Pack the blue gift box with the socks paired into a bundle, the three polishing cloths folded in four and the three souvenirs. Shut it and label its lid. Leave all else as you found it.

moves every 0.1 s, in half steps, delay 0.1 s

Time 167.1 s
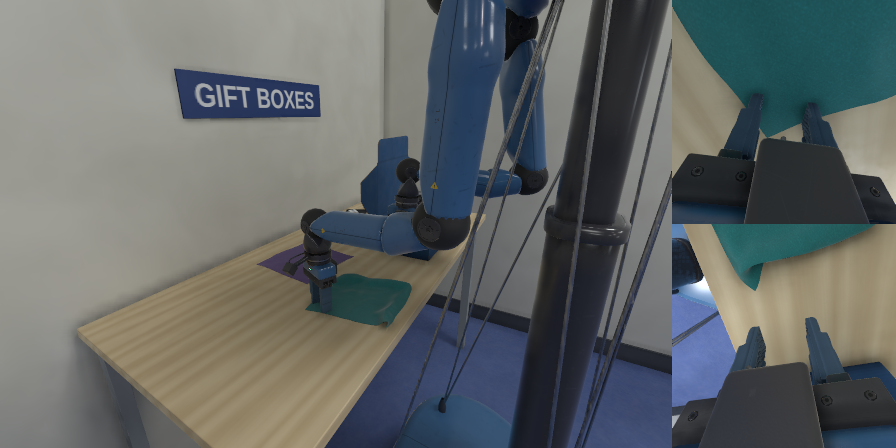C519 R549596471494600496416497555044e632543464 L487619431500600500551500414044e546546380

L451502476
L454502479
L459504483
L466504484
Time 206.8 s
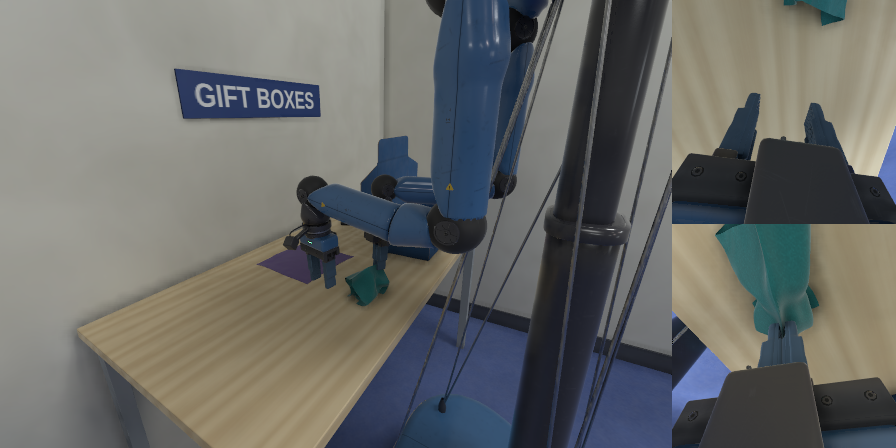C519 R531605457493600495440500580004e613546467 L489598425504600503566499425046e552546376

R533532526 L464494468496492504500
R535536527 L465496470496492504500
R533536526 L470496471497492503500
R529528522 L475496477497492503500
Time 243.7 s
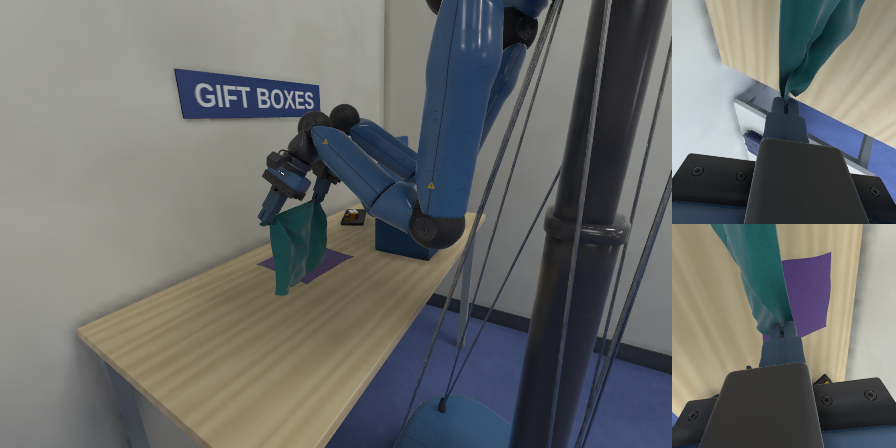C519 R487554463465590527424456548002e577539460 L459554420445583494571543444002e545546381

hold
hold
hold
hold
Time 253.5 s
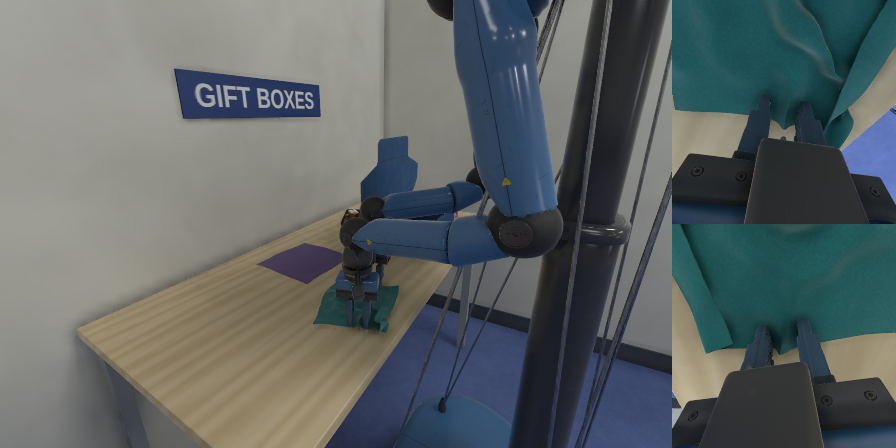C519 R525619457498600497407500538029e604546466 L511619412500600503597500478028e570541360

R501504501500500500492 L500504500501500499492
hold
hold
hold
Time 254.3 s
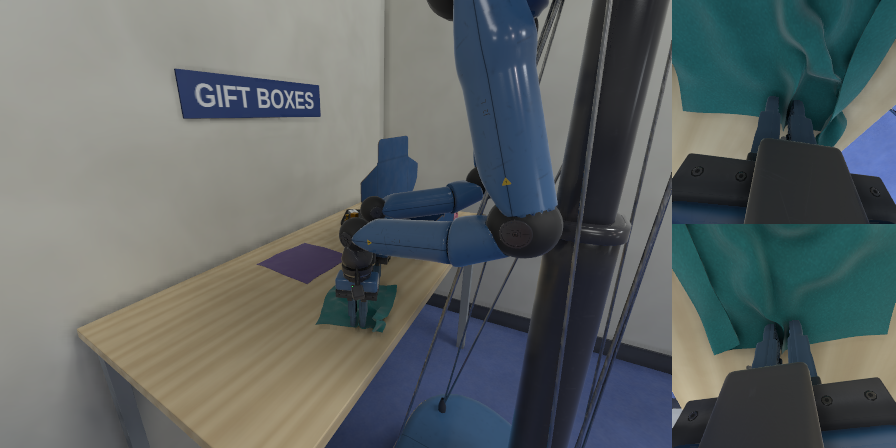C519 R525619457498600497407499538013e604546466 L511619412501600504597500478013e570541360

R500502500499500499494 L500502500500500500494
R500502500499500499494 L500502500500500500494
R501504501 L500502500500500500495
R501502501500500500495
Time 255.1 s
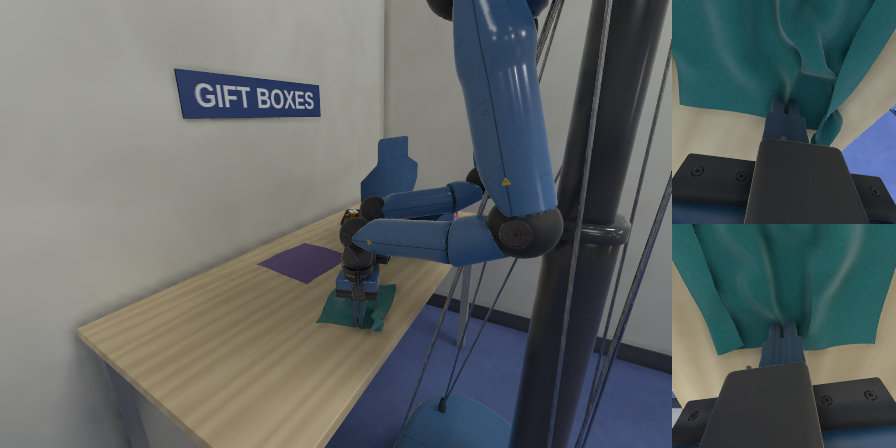C519 R525619457499600497407500538002e604546466 L511619412500600503598500478002e570541360

hold
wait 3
R496486502500494500500 L496486499
R489470503500488500500 L494470497
R483460503500486500500 L493460499500498500500
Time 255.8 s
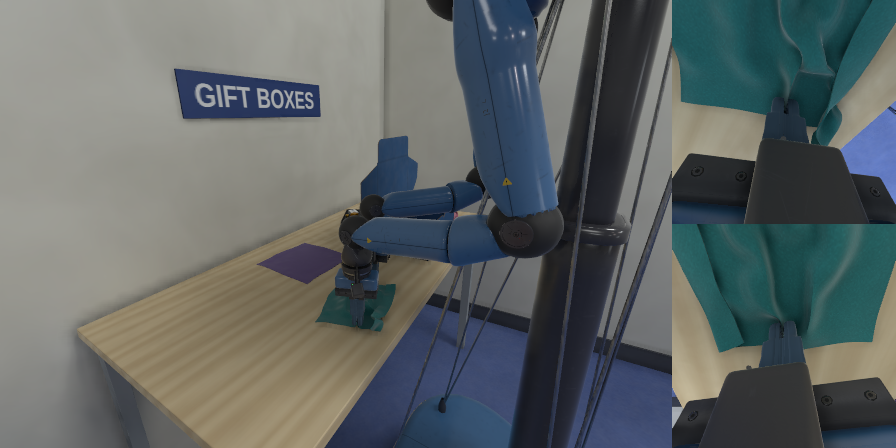C519 R525617457498600497406500535002e604546466 L511617411500600504597500478002e571541360

R483456503500488500500 L491456497
R482454502500488500500 L490454496500498500500
R479454502500486500500 L490454496499496499500
R477456503501486499500 L491456497
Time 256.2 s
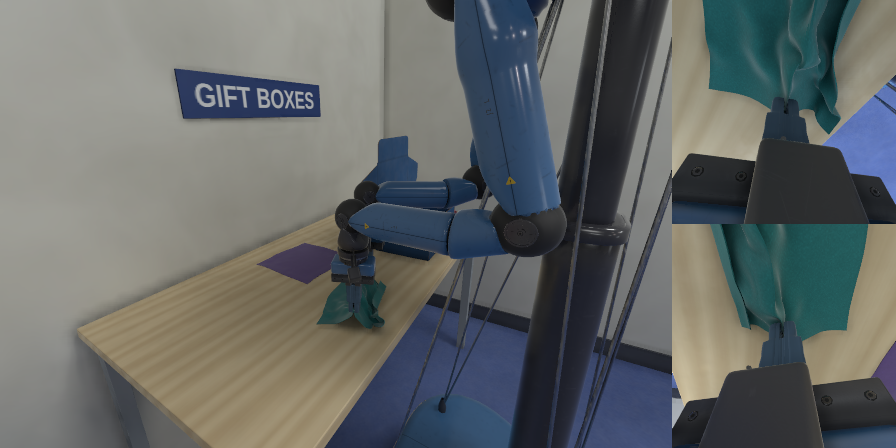C519 R521608458499600496403500526002e601545466 L509607411500600504598500479002e572541360

R475458503500488500500 L490458496500496500500
R469460501500484500500 L489462495500490500500
R462462500501480501500 L488462492500484500500
R455462495500480503500 L487462490500480503500
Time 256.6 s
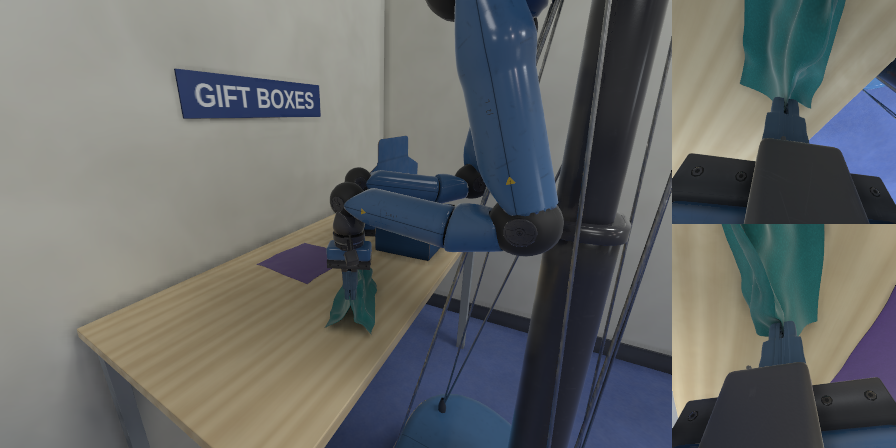C519 R514598458499600497401500514002e596545466 L507598410500600503599500485002e572541361

R447462491499480501500 L486464489500478503500
R442462492500478500500 L484464488499478501500
R440464490500478503500 L484464488499478501500
R442468489500480503500 L484468488500478503500
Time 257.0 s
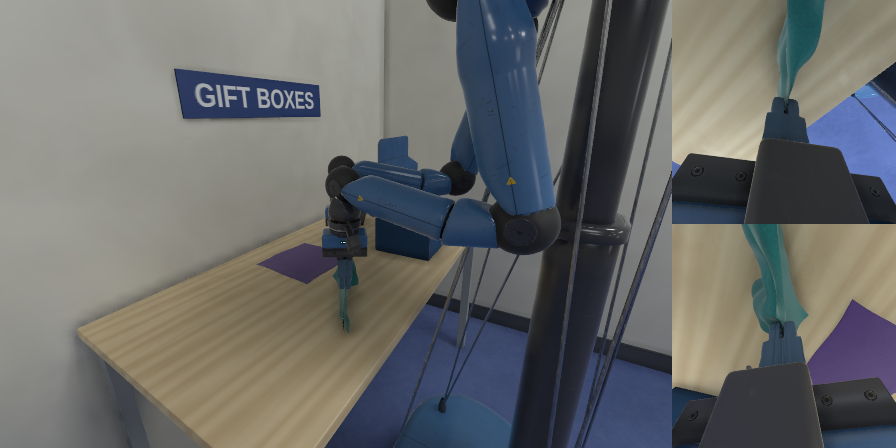C519 R502590457499600496400499498002e584542465 L503590407498600503600502502002e572541363

R447472489500480503500 L487472488501480501500
R456474491500478503500 L491476489500480500500
R466480492500480503500 L493480493499480501500
R482488496 L496490496499488501500
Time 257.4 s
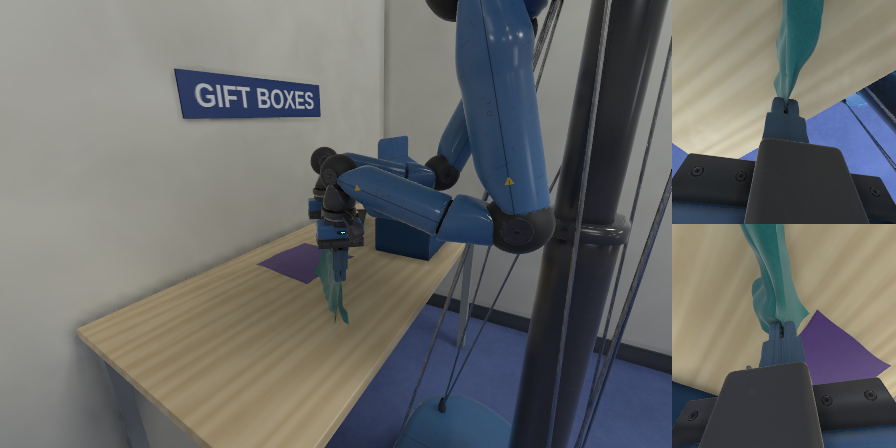C519 R492584455498600496402497483002e573538464 L501584405497600503598503517002e572542365

R496496499500496500500
R500500500
hold
hold
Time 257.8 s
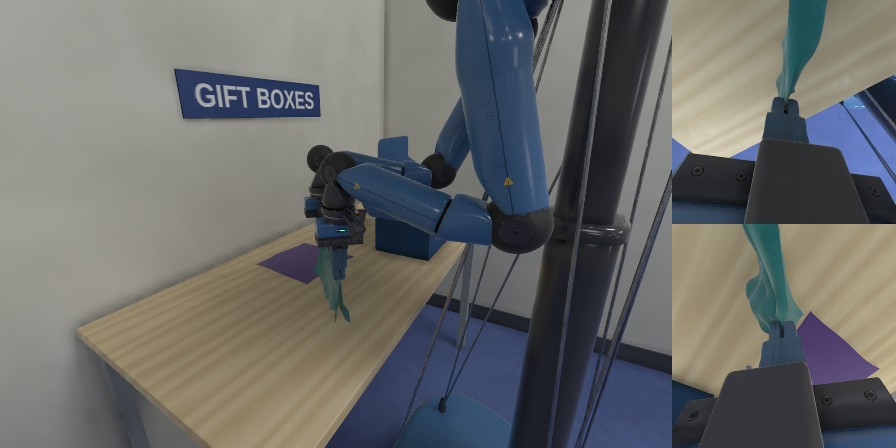C519 R490584454497600496402497479002e570536463 L500584405496600503598503520002e571542366

hold
hold
hold
hold
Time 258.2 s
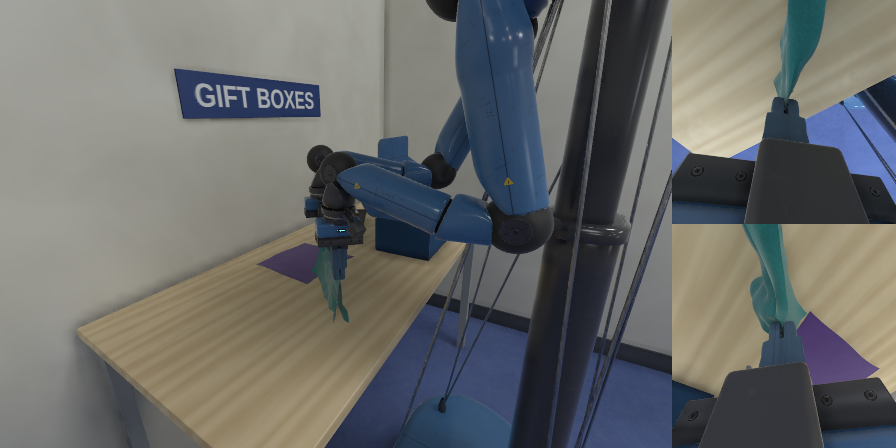C519 R490584454497600496402497479002e570536463 L500584405496600503598503520002e571542366

hold
hold
hold
L500498500
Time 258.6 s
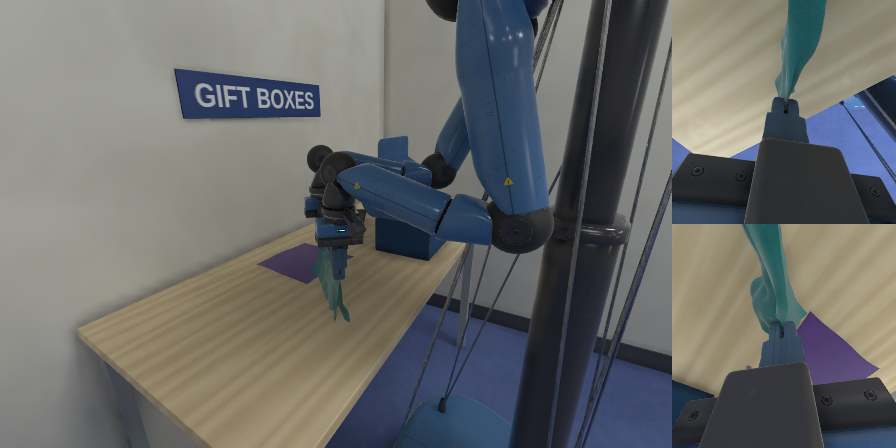C519 R490584454497600496402497479002e570536463 L500584405496600503598503520002e571542366

hold
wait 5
R481500491500488500500 L500502497500488500500
R461500483501476501500 L498502496499476501500
R448502476500472503500 L498502493499472501500
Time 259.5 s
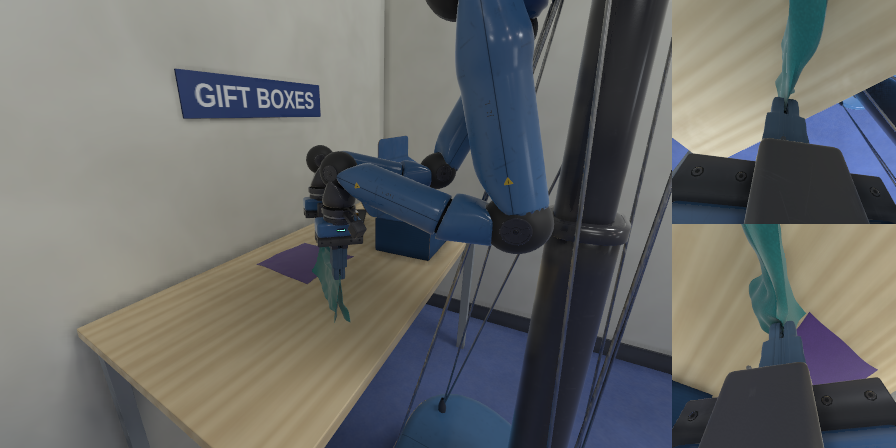C519 R489584454498600496403497476002e569536463 L500584404496600502597503524002e571542366

R444504475500472503500 L498504493500472500500
R444502475500474503500 L498504493499472499500
R447500474500474503500 L500502494497472500500
R456500480500472503500 L500502494499472501500
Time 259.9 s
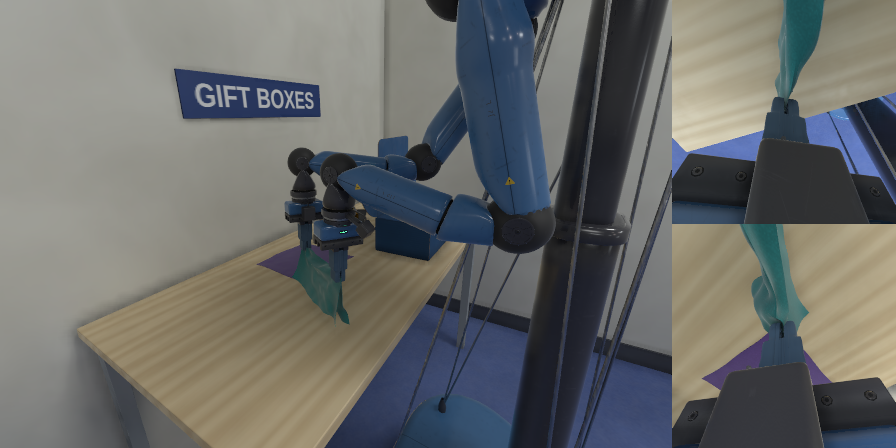C519 R477584448497600496410496456002e558529460 L500584403495600501590504544002e572542366

R466500484500474503500 L500502494499474501500
R481500491500484503500
L500500500500496500500
L501498501500498500500
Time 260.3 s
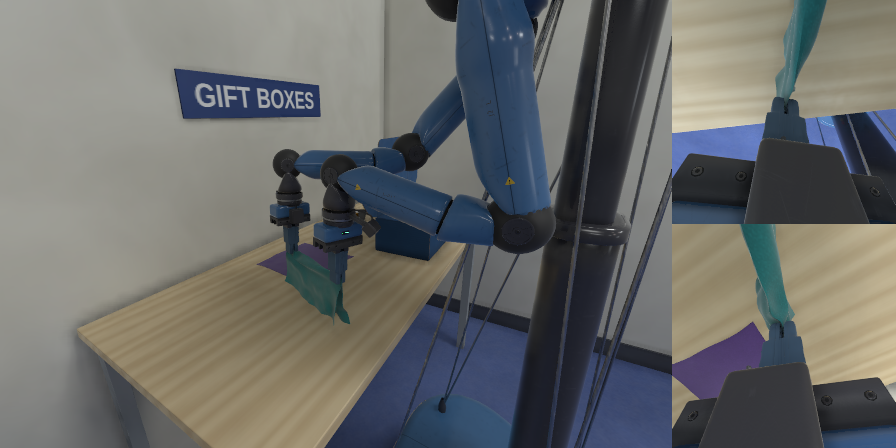C519 R469585445497600495419495441002e550522458 L500585402495600499581505558002e572542365

hold
hold
hold
hold
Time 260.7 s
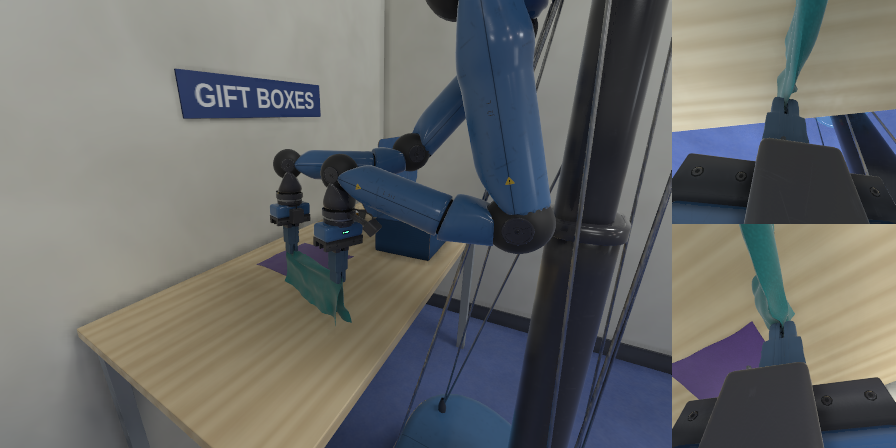C519 R469585445496600495419494441002e550523458 L500585402495600499581505559002e572542365

hold
hold
hold
hold
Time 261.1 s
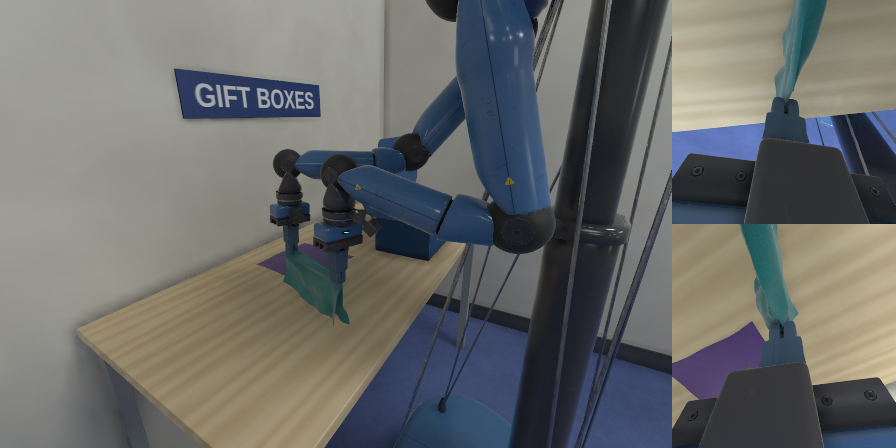C519 R469585445496600495419494441002e550523458 L500585402495600499581505559002e572542365

hold
hold
hold
hold
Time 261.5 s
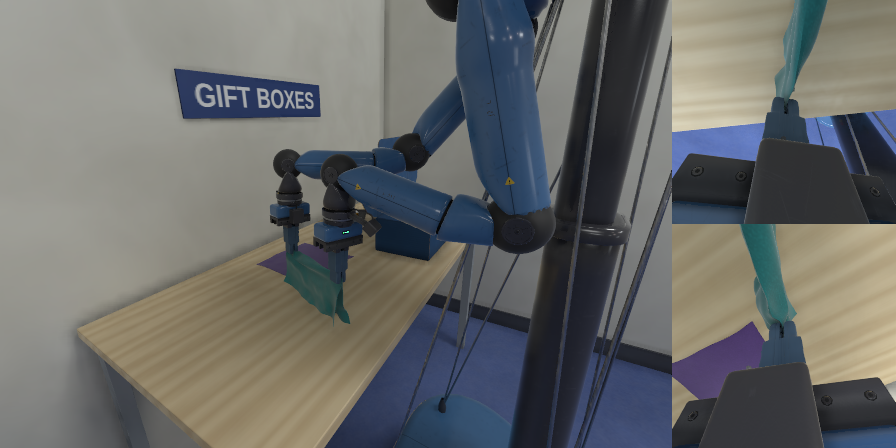C519 R469585445496600495419494441002e550523458 L500585402495600499581505559002e572542365

hold
R512514508500500503500 L512516508496500502500
R523530516499500504500 L523532516494500503500
R529538522497500506500 L530538520496500504500
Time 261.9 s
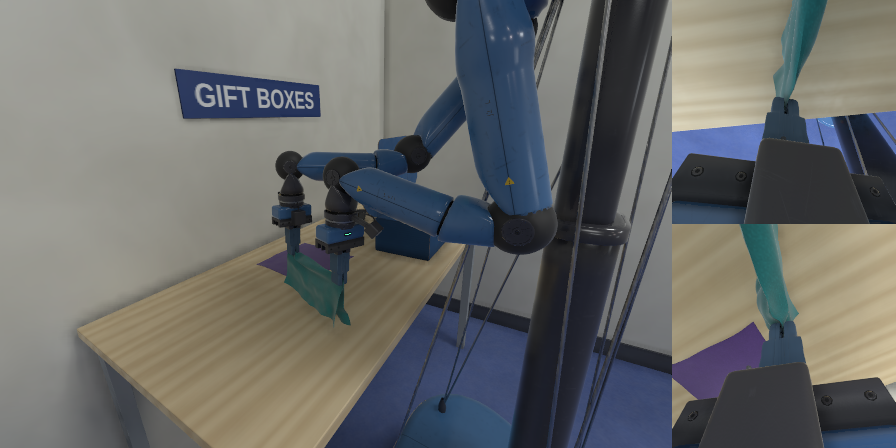C519 R470586445496600495419494441002e552524459 L501586403494600497581506559002e572542364

R532538525497500509500 L533538523496500504500
R535538525497500509500 L535536525496500504500
R535536525497500506500 L535534525496500504500
R535534525496500504500 L535534525496500504500
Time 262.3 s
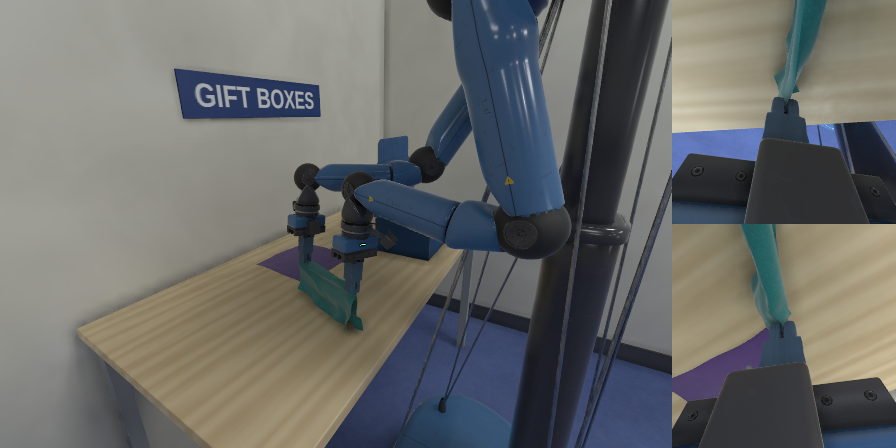C519 R478595451490599493420488442002e562532462 L509596409490599493580512558002e571540357

R536534526496500504500 L535532527499500504500
R537532527497500506500 L536530526499500504500
R536532529497500506500 L537532527496500504500
R539534529496500504500 L539534529496500504500
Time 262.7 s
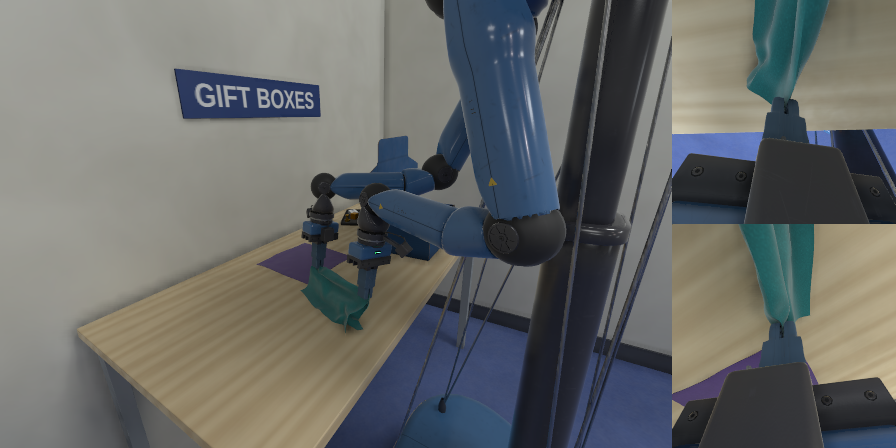C519 R486603457486599490420483442002e572537465 L516603414486599490580517558002e565540351

R540536530496500504500 L540534530497500506500
R545538531497500506500 L545536531496500504500
R543538533496500507500 L546538533497500503500
R542536531494500506500 L542534531497498503500
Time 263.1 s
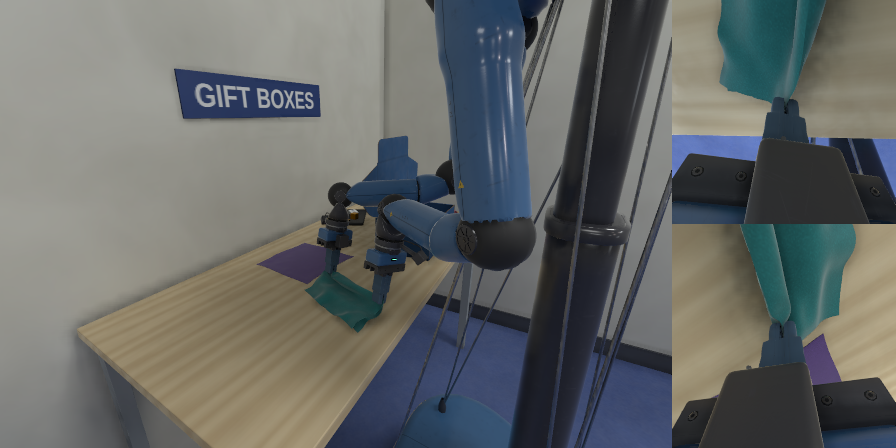C519 R495611463483598488421479443002e583542467 L526611421482598487579522557002e556541351

R537530527496500504500 L537530527496498504500
R530522520497500506500 L529522522496500504500
R519516515497500506510 L520514514497500506510
R510508507497500503508 L510506507497500503508
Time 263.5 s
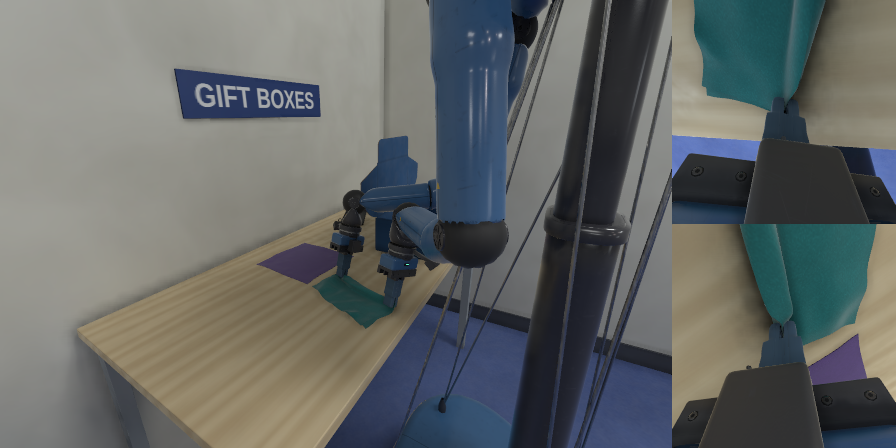C519 R503617469479596484422474444002e592544469 L533617427478596484578527557002e550543357

L503502503
hold
R500500500500500500508 L500500500501500499509
R503498503 L501498501
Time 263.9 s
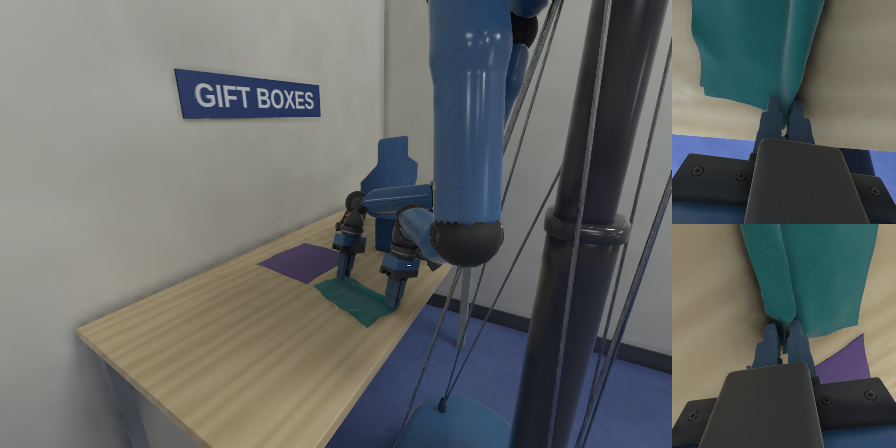C519 R503618469478596484422472444012e594544469 L534618427478596484578528556010e549544359

R504498504500500500518 L506498503500500500520
R507498504 L507498504
R509496505500500500517 L507496507500500500530
R509496505 L509496505
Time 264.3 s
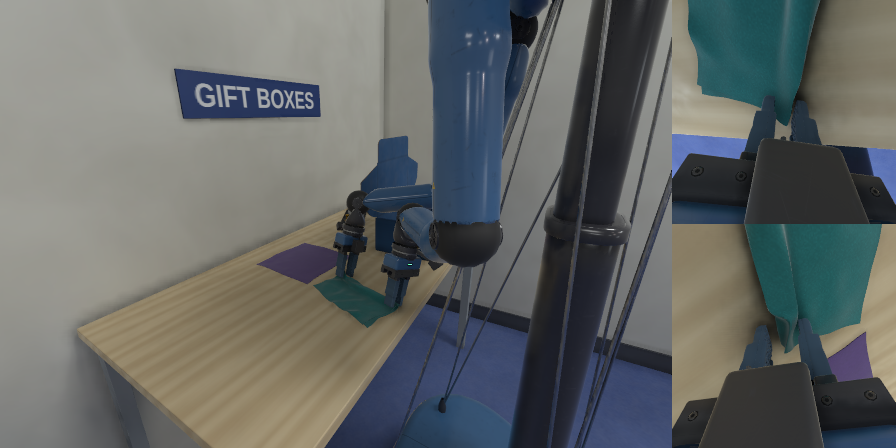C519 R505617470478596483422472444037e595544469 L535617428478596484578528556027e549544359

R507494507 L509494505500500500507
R510488507503500497500 L510488507503500497500
R512480508506500494500 L512480508506500494500
R512472508507500493500 L512470508504500493500
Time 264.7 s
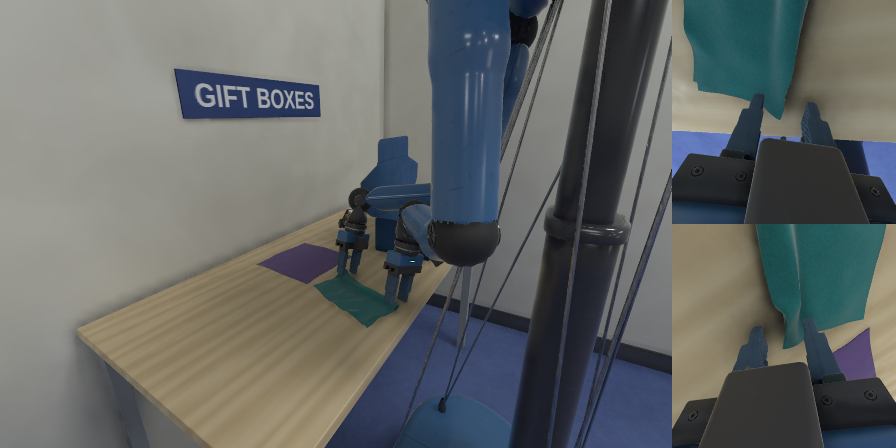C519 R507615472479597485422474443040e596545469 L537615429479597485578526557042e548544360

R512466508505500491504 L512466508504500493500
R510468507505500491500 L510468507505500491500
R507472507504500493500 L509474505504500493503
R504484504 L504484504503500497500
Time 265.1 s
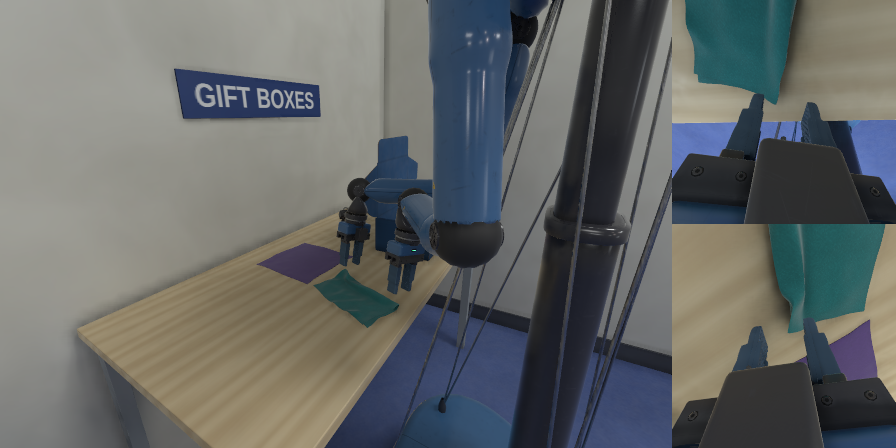C519 R509608473485598489420481443041e597545468 L540608431485598489579519558042e549544358

R501496501501500499500
hold
hold
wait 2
R503496494500514497500 L483498495503516497500
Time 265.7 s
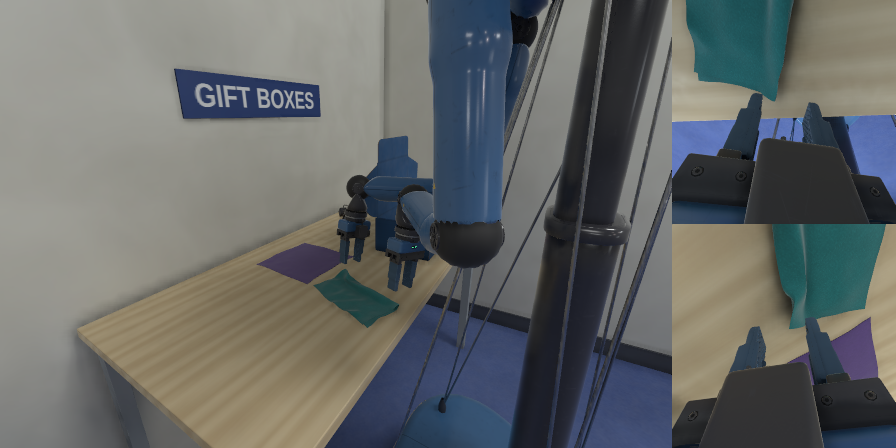C519 R509607474486598490420483442044e596545468 L540607431486598490580518558045e549543358

R508494488501530496500 L466494490504530496500
R512492487501536496500 L457492484504536496500
R515492487501536496500 L454492481504536496500
R514492486500536494500 L451492481504536496500
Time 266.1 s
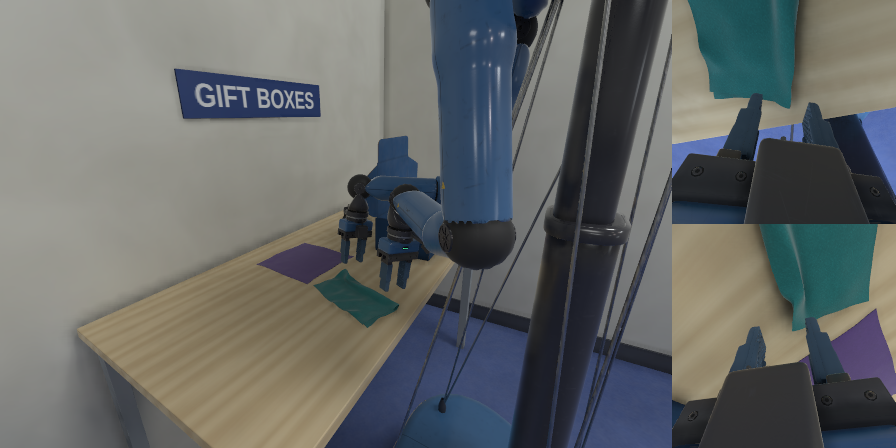C519 R511606472487599493411485458044e598545468 L534606429487599494589514542045e552542354

R515492487501536493500 L449492481504536496500
R514492486503534494500 L447492483504536496500
R514492486501534496500 L447492486504536498500
R512492484500536494500 L449492487504536498500
